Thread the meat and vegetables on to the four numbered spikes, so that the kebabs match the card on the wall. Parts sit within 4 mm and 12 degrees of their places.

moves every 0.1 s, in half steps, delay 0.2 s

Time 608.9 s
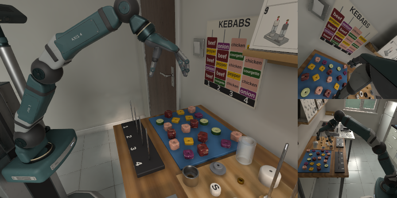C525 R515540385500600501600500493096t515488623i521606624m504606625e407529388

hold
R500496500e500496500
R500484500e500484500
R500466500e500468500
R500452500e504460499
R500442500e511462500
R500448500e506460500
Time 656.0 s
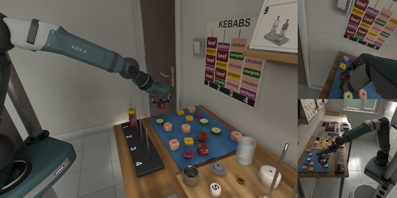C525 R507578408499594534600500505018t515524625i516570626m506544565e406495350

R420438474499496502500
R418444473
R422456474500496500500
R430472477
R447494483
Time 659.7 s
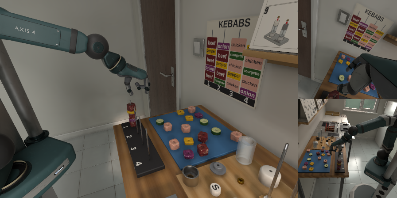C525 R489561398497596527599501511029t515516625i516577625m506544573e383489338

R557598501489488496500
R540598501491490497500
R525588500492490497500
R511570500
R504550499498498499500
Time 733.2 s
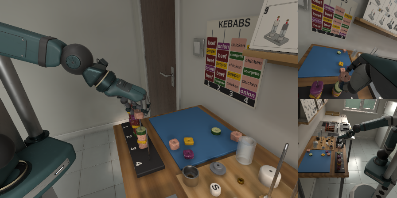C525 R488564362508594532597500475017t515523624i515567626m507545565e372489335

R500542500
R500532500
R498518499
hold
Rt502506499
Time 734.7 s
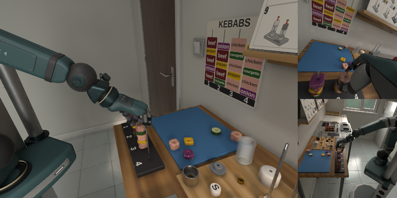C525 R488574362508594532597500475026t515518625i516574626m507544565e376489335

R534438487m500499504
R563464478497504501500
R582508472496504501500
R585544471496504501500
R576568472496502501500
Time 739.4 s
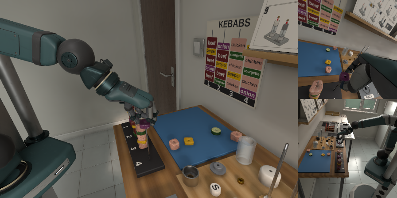C525 R494562345508597524595500469016t515525624i515569626m507544564e375489336

R500530500
R500538500503502499500
R498554499505506498500
R498568499508510496500
R499578497510512497500
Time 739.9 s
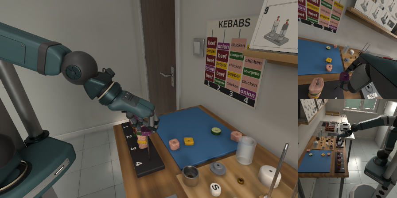C525 R494569345508596525595500468016t515526624i514569626m507544564e378489336

R499580497510512497500
R498576499507508498500
R498568499
R498554499
R498538499
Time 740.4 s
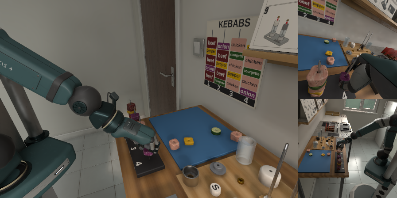C525 R494589345513594531592500460016t515526624i514569626m507544564e386489336

R498518499
R500506500
hold
hold
R500502500t500503499i501496499
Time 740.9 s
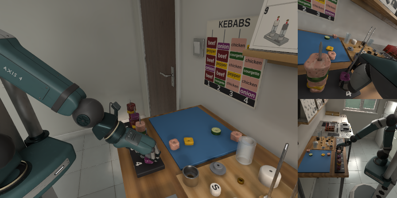C525 R494595345513594531592500460016t515526624i514569626m507544564e392490336

Rt500501500i500500501
Rt500498500i500502500
R500496500t500496500i500504500
R500482500t500491500i500509499m500500502
R500462500m500499506
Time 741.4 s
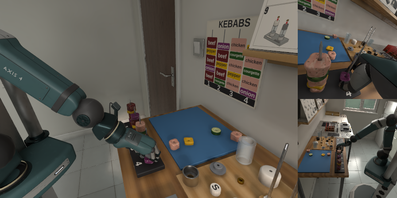C525 R494595345513594531592500460018t515524624i515571626m507544564e392490336

R500438500i500504500m500499507
R500420500m500500506
R500404500m499500504
R502400501498498499500i501499500
R512412508493490502500
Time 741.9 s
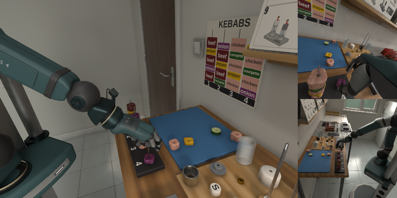C525 R494582345513594531592500460030t515516624i515578626m507543572e384489336

R526438518487480506500
R546492531483472507500
R561542543481468506500
R567572549482466504500
R564576548482468502500
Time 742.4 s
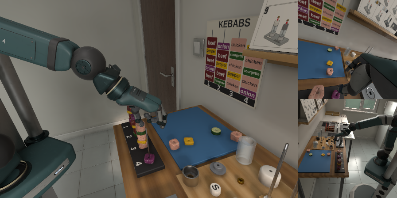C525 R500568348506597523597500475030t515516624i515578626m506543574e382489336

R553572542485472499500
R544566537490478499500
R533554527
R522540516498496499500
R508522507
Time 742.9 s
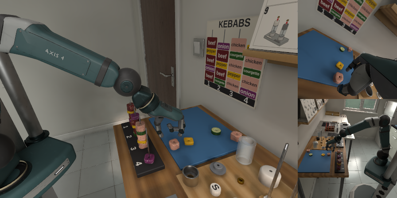C525 R514586358500599511600500499030t515516624i515578626m506543574e406493339

hold
R499500502
hold
R500504500500500500500t501505500i500495500
R499522497
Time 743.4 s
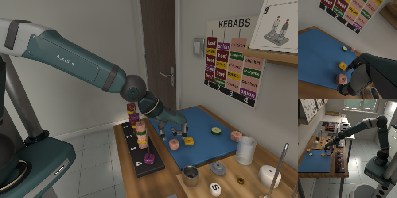C525 R516590360500599510600500500030t515516624i515578626m506543574e411495340

R499538497i499495500
R500532500t500504500i500495500
Ri500494500
Rt500504500i500494500m500501501
Rt500504500i500494500
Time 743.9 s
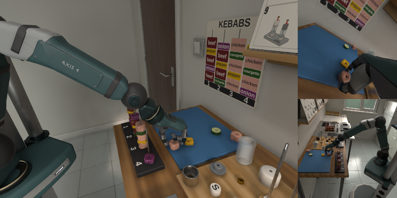C525 R516596360500599510600500500021t515521624i515571626m506543573e413496341

Rt500501500i500497499
Rt500505499i501494498m500500498
Rt500506499i501494498m500500497
Rt500508499i500493499m500500497
R501496498t500506499i500495499m500500497
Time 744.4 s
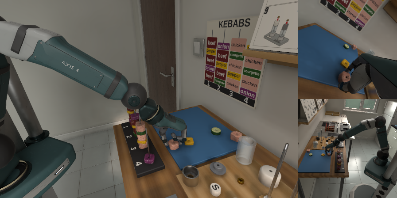C525 R516596360500599510600500500018t515522624i516567625m506544573e413496341

R499474497t500504499i500496499m500500497
R495446496m500500497
R484422490500502500500
R474408482
R464404477500504500500
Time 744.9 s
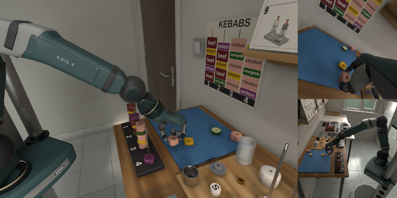C525 R515588359500599510600500500018t515523624i515567625m506544568e410495340

R457408472500506500500
R450414467500506500500
R446422462499508502500t500505499
R442438460499508502500t500506499i500495499
R444458461500508500500m500500499
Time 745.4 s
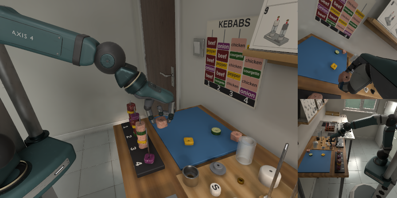C525 R505565353501599511600499495018t515523624i515567625m506544568e392490337

R459490471500506500500t500507499i501493499m500500498
R476514483t500506499i501494499
R493518491t500504499i501496499
R497508497499500502500m500500501
hold
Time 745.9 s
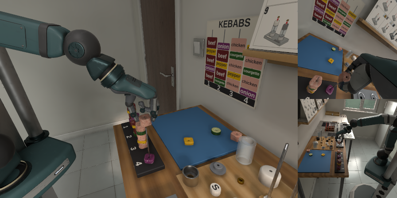C525 R494560346501599511599500490017t515523624i515567625m506544566e378489336

hold
R503502499
R503506497
R503516499
R500524500500502500500
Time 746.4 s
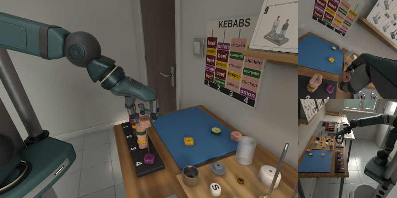C525 R494561345501599510599500490018t515523624i515568625m506544567e378489336

R498526499504506499500
R499526497507510498500
R499526497511516498500
R499528496516520497500
R499534496517524495500
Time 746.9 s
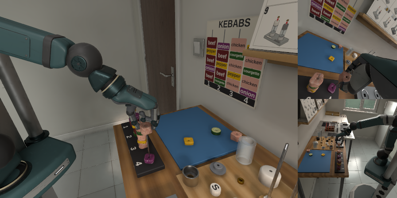C525 R494567345502599514599500485018t515523624i515568625m506544567e380489336

R498542495517524495500
R498552495517522495500
R497558497515520495500
R499562497512514496500
R499560497508508496500
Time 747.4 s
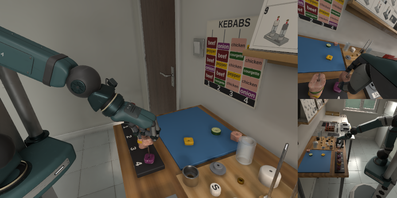C525 R494578345510596527594500466017t515523624i515568625m506544567e381489336

R499552497503504499500
R499538497
R498522499
hold
R500500500
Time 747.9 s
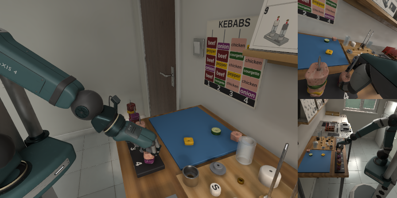C525 R494591345513594531592500460017t515523624i515568625m506544567e388490336

hold
Rt500503500i500497500m500500501
Rt500501500i500499500
R500500500t500499500i500501500m500500499
Rt500497500i500503500m500500499
R500496500t500495500i500505500
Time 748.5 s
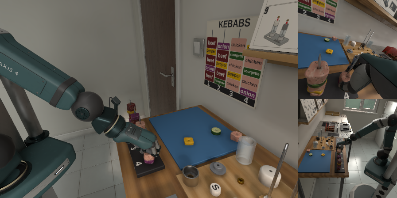C525 R494591345513594531592500460018t515523624i515568626m506544568e389490336

R500480500t500494500i500507500m500500502
R500462500t500496500m500500505
R498440499m500500506
R500422500m500500505
R506408502
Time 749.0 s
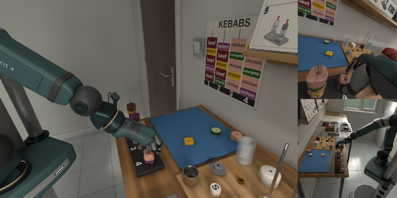C525 R494586345513594531592500460028t515517624i515576625m506544570e387489336

R516406508500498500500
R545430522500494500500
R576460537500492500500
R594492546500490500500
R595510549500492500500
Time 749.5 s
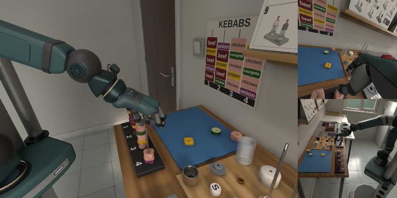C525 R500565347512594531593500463028t515517624i515576625m506544574e380489336

R591520547501492498500
R591528547501492498500
R592534545501494498500
R592538545501494498500
R588542544501494498500
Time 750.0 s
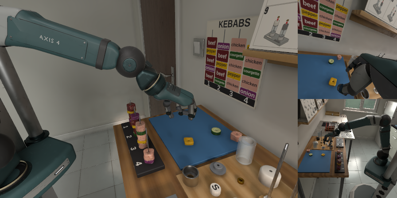C525 R524569359509594531595501470028t515517624i515576625m506544574e404493339

R586548543501494498500
R585552543501496498500
R581554540501496498500
R571556534
R558554529501498498500
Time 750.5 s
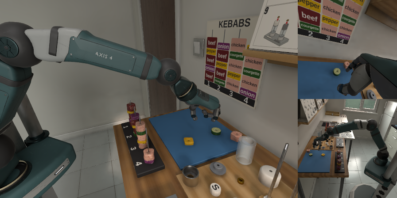C525 R547580370508594532597501475028t515517624i515576625m506544574e428505344

R539548520
R522538510
R508522503501500498500
hold
hold
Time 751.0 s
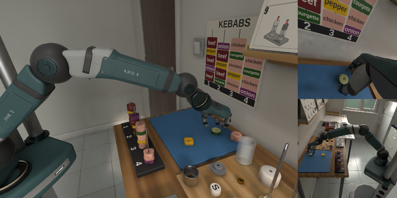C525 R558592376507594532597501476028t515517624i515576625m506544574e441517347

hold
R503516497t500505500i500495500
R506530496
R506528496t500505500i500495500
Rt500504500i500495500
Ri500495500
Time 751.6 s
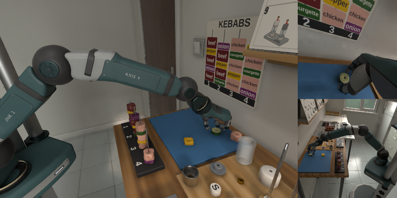C525 R558596376508594532597500476023t515520624i515573626m506544574e443519347

Rt500500501i500497500
Rt500503500i500496499
Rt501506499i501494499m500500497
hold
Rt500508498i500493498m500500497
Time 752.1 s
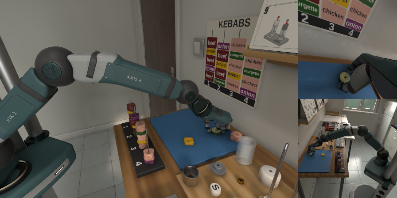C525 R559597375508594532597500476020t515522625i515569626m506544574e443519347

R496496499m500500497
R486480493t500507499m500500497
R471460486500502500500i501493499m500500497
R449446476
R430440469500504500500m500500497
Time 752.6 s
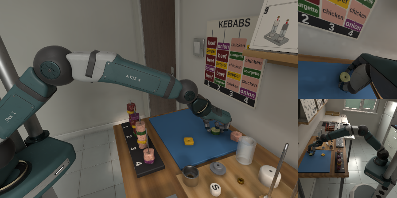C525 R558596375508594532597500476018t515523624i515568625m506544569e442518347

R422442464500504500500
R420444463500504500500
R419446460499504502500
R417446460499506502500
R417448460499506502500
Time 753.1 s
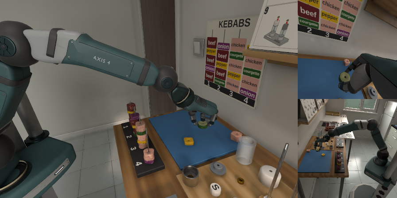C525 R541581367510594532596499473018t515523624i515568625m506544565e425503343

R414450461499506502500
R414454461499506502500
R413454458499506502500
R413458458499506502500
R413462458499508502500
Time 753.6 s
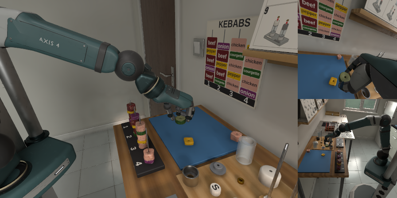C525 R519568357511594532595499468018t515523624i515568625m506544565e402492338

R419470460499508502500
R428482464499506502500
R448500473499506502500
R468512482
R484512490
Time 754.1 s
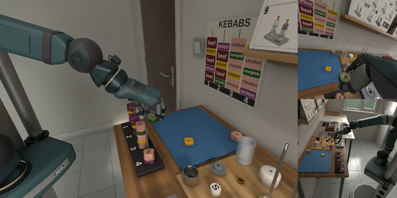C525 R498560347513594531592500462018t515523624i515568625m506544565e378489336

hold
hold
hold
R503502499
R503506497
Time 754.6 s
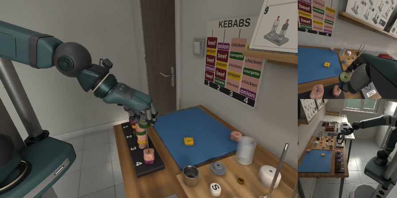C525 R494562345513594531592500460018t515523624i515568625m506544565e374489336

R503514499
R501520498
R500528500
R500538500
R500552500
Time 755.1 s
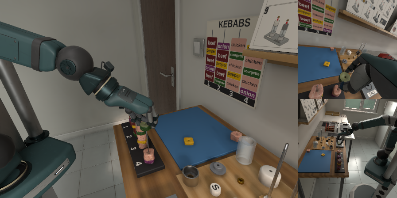C525 R494565344513594531592500460018t515523624i515568625m506544565e375489336

R500564500
R500566500
R500562500
R498550499
R499536497
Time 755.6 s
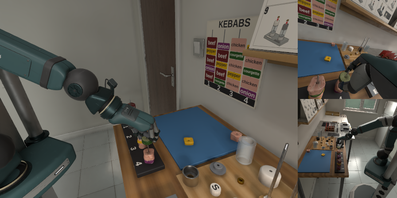C525 R494578345513594531592500460018t515523624i515568625m506544565e381489336

R499518497
hold
R500500500
hold
Rt500505499i500495499m500501499
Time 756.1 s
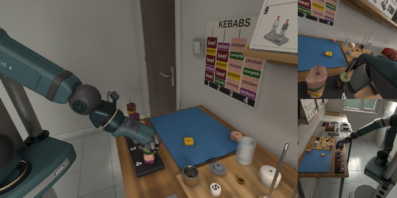C525 R494586344513594530592500460018t515523624i515568626m506544565e386489336

R500500500t500502500i500498500m500501500
R500502500t500499500i500501500m500499500
Rt500497500i500503500m500499501
R500496500t500495500i500505500
R500478500t500493500i500508500m500500504
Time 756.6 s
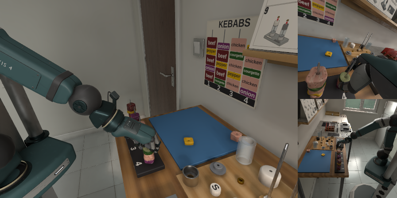C525 R494586344513594531592500460020t515522624i515570626m506544565e386489336

R501458498t500496500i500506500m500500506
R499432497m500500506
R500412500m500500505
R502398501
R511400504
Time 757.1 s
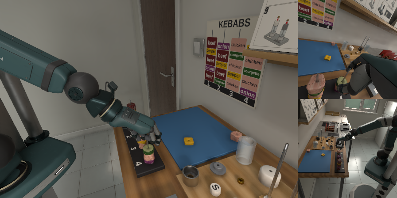C525 R494576344513594530592500460029t515516624i515578626m506543571e381489336

R547442512500498500500
R587492523500496500500i500499500
R611528529500494500500
R613538529500494500500m500500501
R606540529501494498500
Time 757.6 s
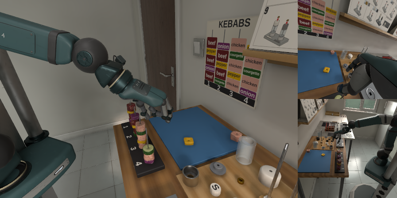C525 R506562347512594531593500462029t515516624i515577626m506543574e383489336

R608542530501496498500
R609542528501496498500
R607542527501496498500
R606544529
R606546529501498498500
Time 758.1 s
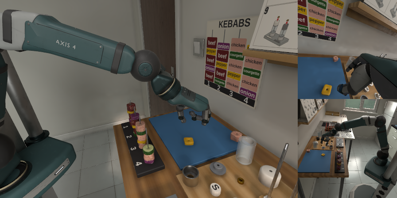C525 R536573355510594531594501467029t515516624i515577626m506543574e418499339

R607548527501498498500
R603548526501498498500
R593546525501498498500
R582542521
R562536516499498496500
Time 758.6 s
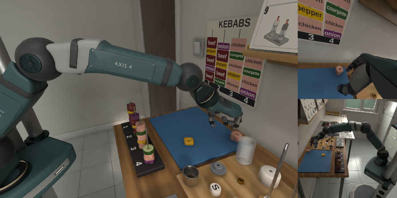C525 R560583362509594532595501469029t515516624i515577626m506543574e439513342

R543528511
R521516505501500498500
hold
hold
hold
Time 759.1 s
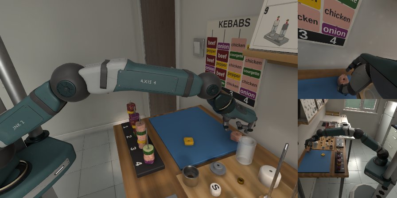C525 R572590365509594532595501470029t515516624i515577626m506543574e451529344

R501520498t500505500i500494500
R501540496
R499534496t500505500i500493500
R499512497t500504500i500493500
R498500499t500504500i500493500
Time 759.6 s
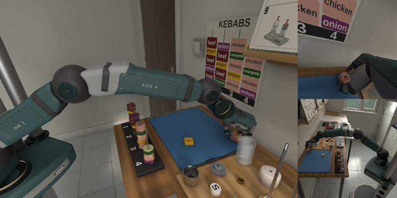C525 R572595365510594532595500470022t515520624i515572626m506543574e452530344

Rt501502499i501496499
Rt501506499i501494498m500500498
Rt501507499i501494498m500500497
Rt501508499i501493499m500500497
Rm500500497
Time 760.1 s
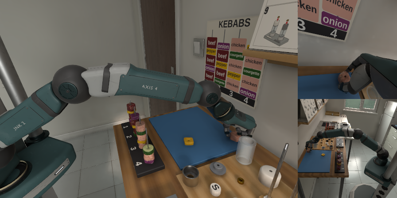C525 R572596365510594532595500470019t515521624i515568625m506543573e452531344

R498496499m500500497
R482480496i500493498m500500497
R463460491
R436442484500502500500m500500497
R416440479500502500500
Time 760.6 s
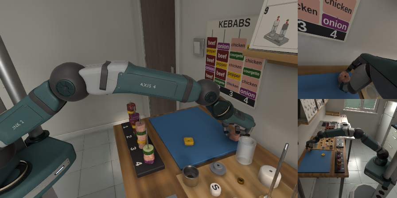C525 R570593364510594532595500470018t515522624i515567626m507543569e451529344

R405440475500502500500
R401444475m500501498
R401446475499502502500
R401448475499504502500
R399448473
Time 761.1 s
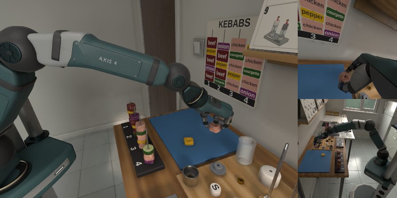C525 R548579358512594532595499468019t515522624i515567625m507544565e432507341

R397450474499504502500
R397452474499504502500
R395454473499504502500
R395458473499504502500
R395462473499504502500
